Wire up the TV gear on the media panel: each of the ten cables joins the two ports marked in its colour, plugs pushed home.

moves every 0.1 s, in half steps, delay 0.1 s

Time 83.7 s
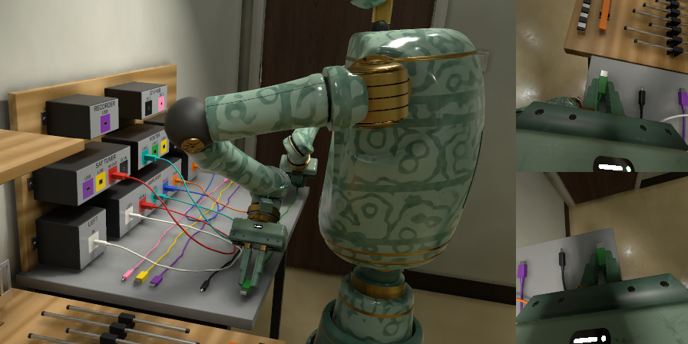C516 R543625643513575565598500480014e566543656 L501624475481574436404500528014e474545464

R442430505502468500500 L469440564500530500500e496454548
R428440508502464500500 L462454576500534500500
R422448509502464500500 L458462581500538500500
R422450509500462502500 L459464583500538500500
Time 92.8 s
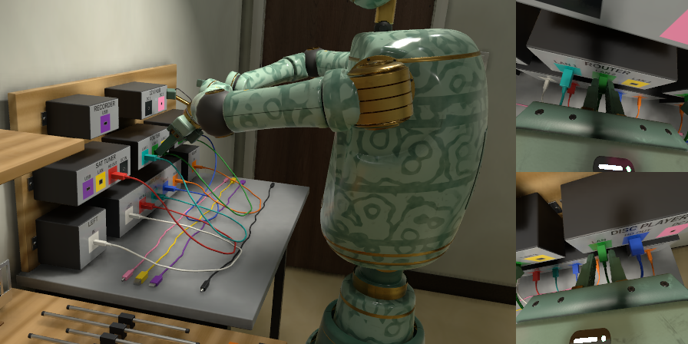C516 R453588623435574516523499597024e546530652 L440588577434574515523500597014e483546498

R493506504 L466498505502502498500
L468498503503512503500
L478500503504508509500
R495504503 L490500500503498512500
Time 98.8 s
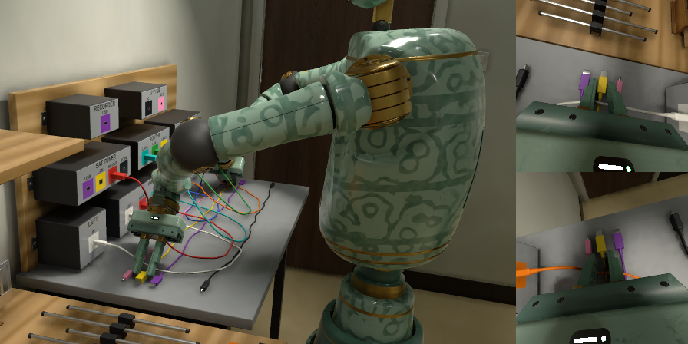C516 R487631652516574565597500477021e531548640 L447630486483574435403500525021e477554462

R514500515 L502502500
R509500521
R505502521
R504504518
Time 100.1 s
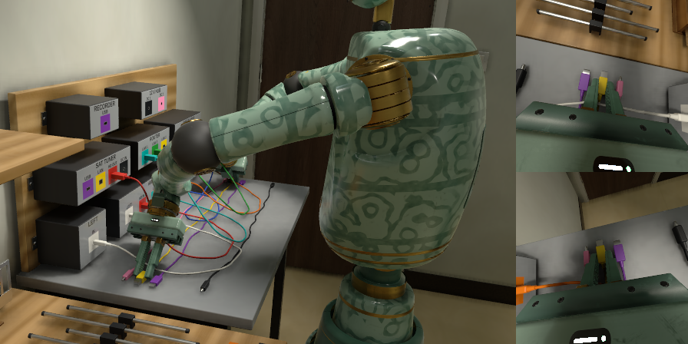C516 R490631657516575565597500477014e534547642 L447630486483574435403500525014e477554462

R512482497 L514480499
R527464492 L530460497
R555460482 L560452493500502500500
R585470475e544472533 L589462486500504500500
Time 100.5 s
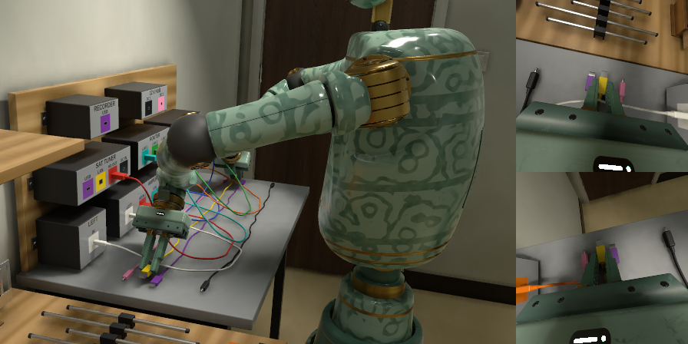C516 R494627656515575565597500477014e537545645 L451625486483575436403500526014e476551460

R600478472 L604470481498504500500
R604486471 L608474480498502498500
R606488470 L608474480498502498500
R604488471 L608476480498504498500e494476510
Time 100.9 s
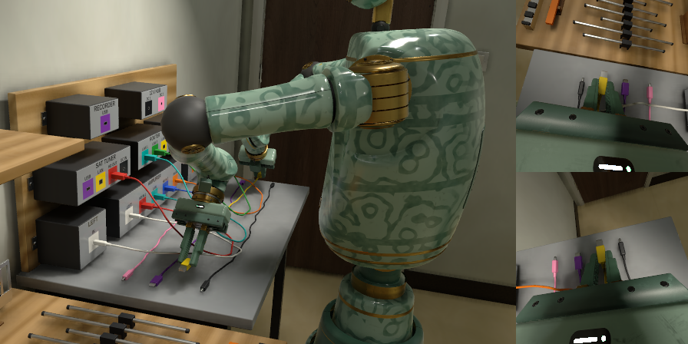C516 R514622649515575565597500477014e548540652 L473619482480574436404499529014e474543456

R604488469 L608476480500504498500e496484517
R600488472 L604476481500504498500e496486528
R585490475 L588480482498502498500e498490535
R561490480500500500500e538506506 L569482487498504498500e498492535
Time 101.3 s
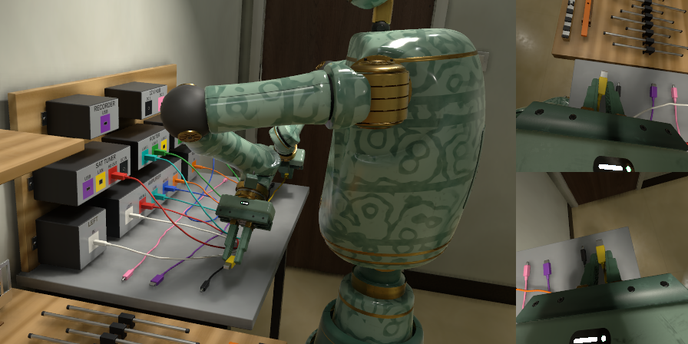C516 R535620642515575565597500477014e560539656 L495615478477575437406499533014e473539459

R514476491500488500500 L530482497498512498500e498490527
R467460501502476500500 L493478508500524500500
R431448505502468500500 L463474516500532500500
R414442509502464500500 L447474520500536500500
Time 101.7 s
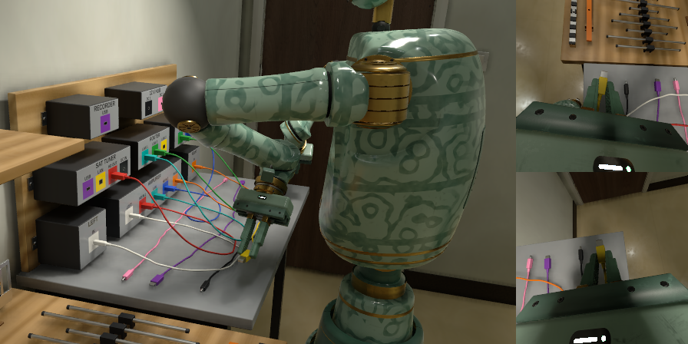C516 R535613641507574566599500489014e565538657 L499611478470574440411500545014e472536465

R408442510500464500500 L441476521500536500500e499484476
R408442508500464500500 L444476523500536500500e499492469
R408440508500462500500 L444476523500536500500
R408440508502462500500 L444476523500536502500
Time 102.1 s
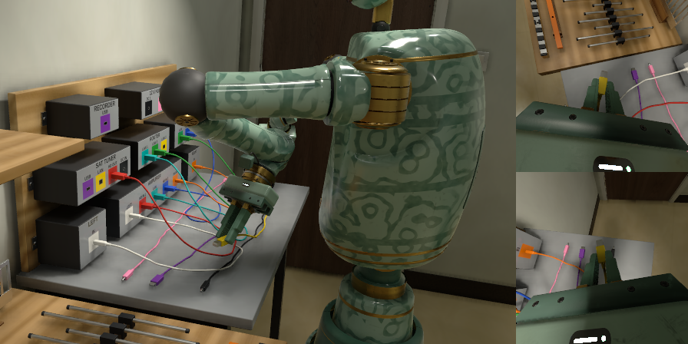C516 R516601643490575566599500516014e565534657 L487605483456574450425501567014e472533460

R409442506500462502500 L446476522500536502500
R410444501500462502500 L448478524502536500500
R416448492500462500500 L448478524502536500500e513528440
R422456480500462500500 L446478524502536502500e517534439
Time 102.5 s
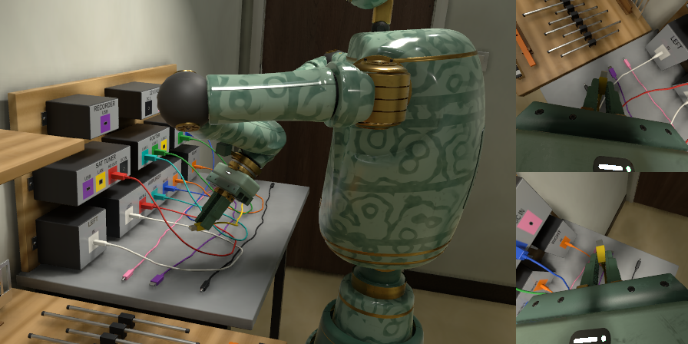C516 R496589645472574560591500542014e563530657 L475600489444575463446501584014e473533451

R431466464500462500500 L446478524500534502500e518534443
R438476450500462502500 L448476524500534502500
R447486436500462502500 L448476524502536502500
R454494420500462500500e456494487 L448476524502536500500
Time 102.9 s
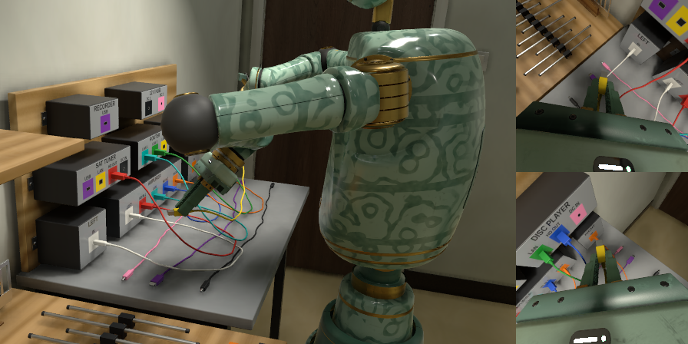C516 R481582637456574550575500566014e558528656 L463595494437574479468501595014e476540439

R461500406500462500500 L448476526500536500500
R465504399500462500500 L448478526502536502500
R466508395498462500500 L451478527502536502500
R466508393498464500500 L451478527502536500500
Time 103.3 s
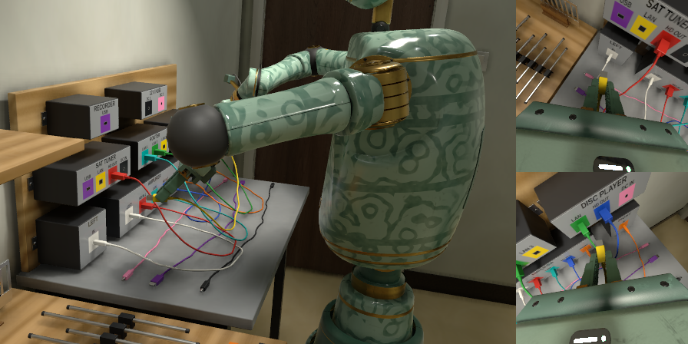C516 R472583617444574536554500584014e547528653 L452590499433574495494501600014e480542431

R466510395500464500500 L446480526502534500500
R464512401500464500500 L444484525502532500500
R454514424498470500500 L444492525502524500500
R448516452498480500500 L446500522502518500500
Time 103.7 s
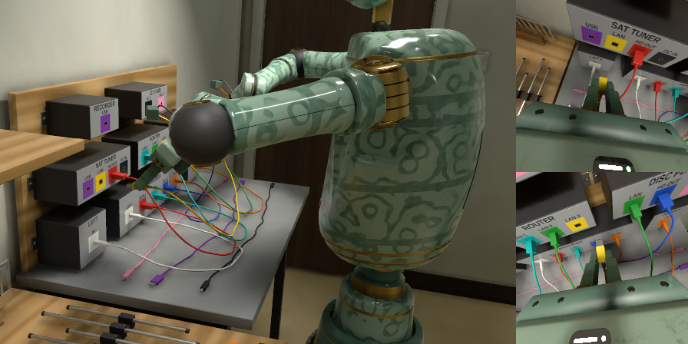C516 R463585595437574521530500595014e534530646 L440586504434574511517501598014e482540426

R454514479500490500500e475502481 L454506516
R466510495500496500500 L468508511502504500500
R476506503 L479506509
R485504505 L489504505
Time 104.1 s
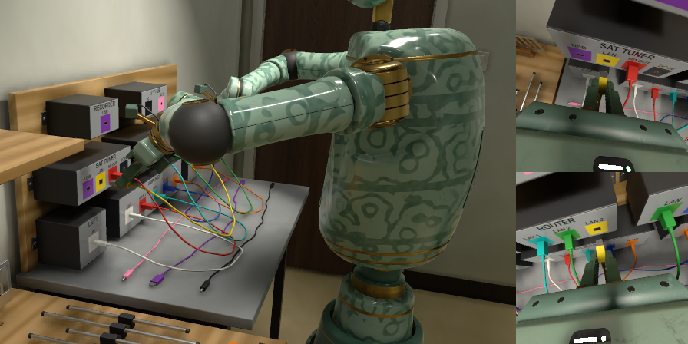C516 R454588591435575516523500597014e528532641 L431587507435574515524501597014e481540428

R493502504 L494502501
hold
hold
hold
hold
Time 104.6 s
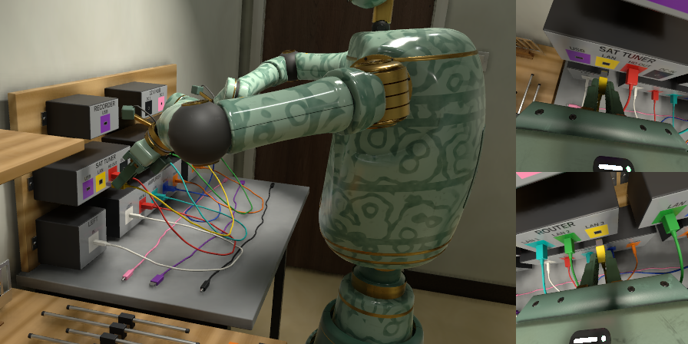C516 R453589592435575516524500597014e527532640 L430588508435574516523500597014e481540429

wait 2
R491500504 L493498504500500502500
R481500506 L483498506500498502500
R479500505 L479498507
R480498504 L480498504
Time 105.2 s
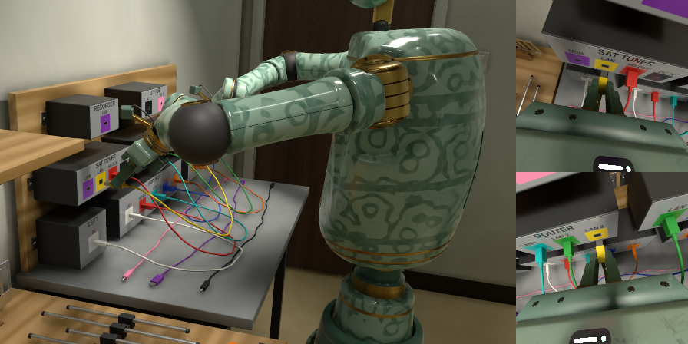C516 R451589592435575516524500597014e527532640 L428588508434574515523500597014e480540430

R482498502500498502500 L482498504
R482498504 L484498503
L486500503500500502500
R491498504
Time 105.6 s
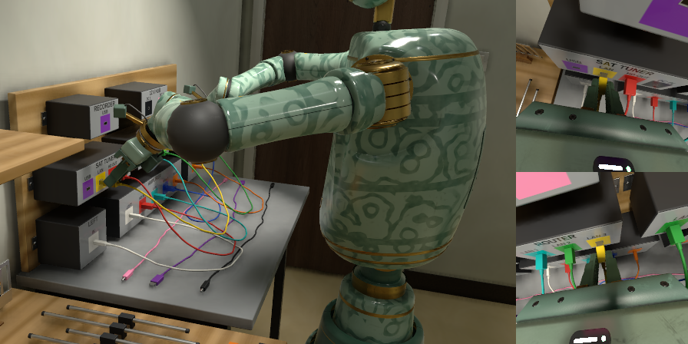C516 R447589593435575515523500597014e526532639 L425587509435574515523500597014e480540431

hold
hold
R487498505 L486500503
R479498507 L479500505
R473500508503502505500 L473500506501500506500
